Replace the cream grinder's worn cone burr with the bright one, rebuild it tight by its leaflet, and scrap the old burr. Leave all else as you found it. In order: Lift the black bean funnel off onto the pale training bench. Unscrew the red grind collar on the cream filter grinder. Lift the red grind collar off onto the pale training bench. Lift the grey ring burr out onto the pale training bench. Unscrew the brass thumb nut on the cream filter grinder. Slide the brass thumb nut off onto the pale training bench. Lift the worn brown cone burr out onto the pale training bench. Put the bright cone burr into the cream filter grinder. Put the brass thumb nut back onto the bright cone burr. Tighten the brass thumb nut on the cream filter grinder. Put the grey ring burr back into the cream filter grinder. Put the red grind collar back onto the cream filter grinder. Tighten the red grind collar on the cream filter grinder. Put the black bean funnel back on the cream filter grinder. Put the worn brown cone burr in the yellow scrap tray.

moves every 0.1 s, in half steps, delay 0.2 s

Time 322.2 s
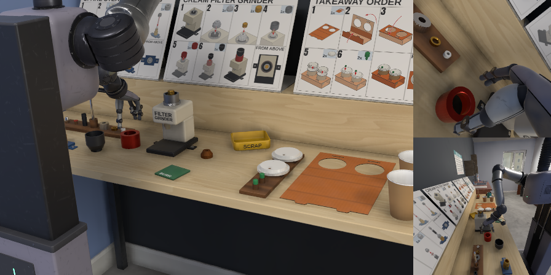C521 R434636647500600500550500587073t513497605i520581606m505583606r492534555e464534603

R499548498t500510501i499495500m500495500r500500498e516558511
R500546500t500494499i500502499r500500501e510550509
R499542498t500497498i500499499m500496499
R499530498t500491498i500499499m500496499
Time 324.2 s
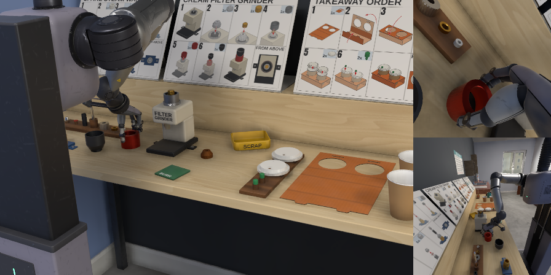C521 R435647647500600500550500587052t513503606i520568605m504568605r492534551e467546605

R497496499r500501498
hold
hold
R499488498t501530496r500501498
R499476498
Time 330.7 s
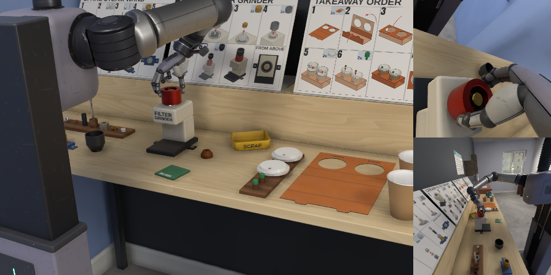C521 R468612642502600500401502483053t514504605i519570605m505569605r492536547e503546583

Rt501496500i499502500m500502500
Rt501495500i499502500m500502500
Rt499496500i500508500m500509500r500499504
Rt498499500i501508500m500509500
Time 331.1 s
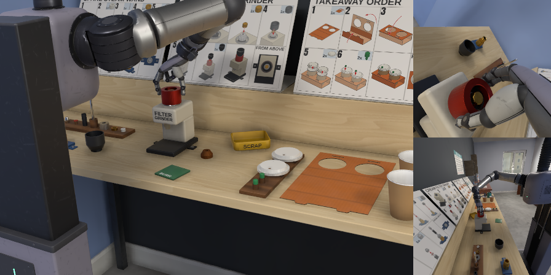C521 R469612643500600500404500527061t515500605i519574605m505574605r492536547e510543573

R497498499i501505500m500506500r500500505
R497498499500496500500t499501499m500501499r500499505
R497498499500478500500i500499500m500499500
R497500499500452500500t500499499m500499500r500499503
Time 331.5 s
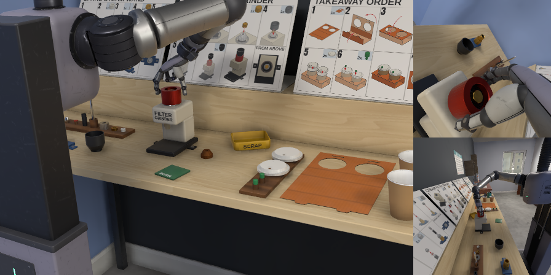C521 R469612643500600500404500527069t513499605i520581605m505581605r492535552e510543572

R497500499499414498500
R496500502499382498500
R496500502500360500500
R496498500500350500500
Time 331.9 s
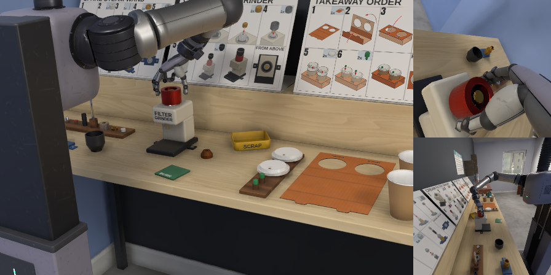C521 R469612643500600500400500500069t513499604i520580605m505581605r492534555e508545576

R496498500500346500500
R495496498500344500500
R495496498497344499500
R496496500497344499500e424482545
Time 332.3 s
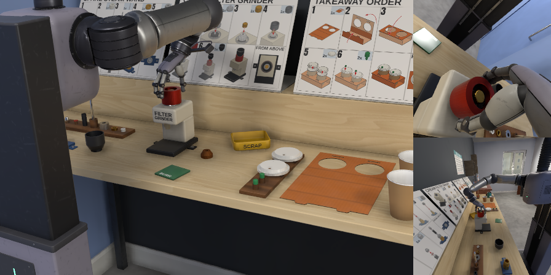C521 R469613643500600502437501422069t513498604i520580605m505581605r492534555e493550593

R497498499498344496500e436462533
R498498501498344496500e446440517
R499498498498344496500
R499496498499344498500
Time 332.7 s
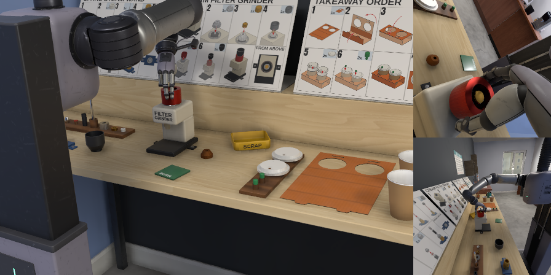C521 R469613643500600501516501401069t513498604i520580605m505581605r492534555e483546599

R501498497499344498500
R499498498499342498500
R499498498499344498500
R497496497499344498500
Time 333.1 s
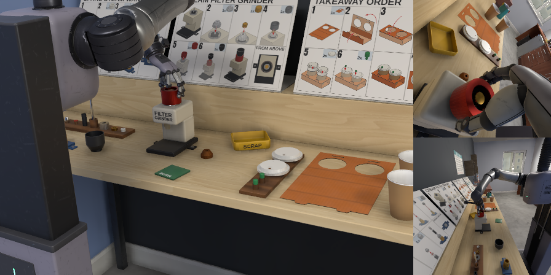C521 R469613643500600501578501437069t513498604i520580605m505581605r492534555e481538598

R497496497499344498500
R497498497499344498500
R497498497499344498500
R497498497500344500500
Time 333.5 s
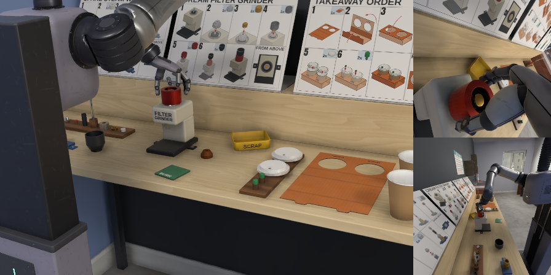C521 R469612643500600501597500526069t513498604i520580605m505581605r492534555e489528589

R495498498500344500500
R495498498500348500500t500506500i500495500m500496500
R497498497502368499500t500507500m500495500
R497498497502394499500t500507500i500495500m500495500e534494448
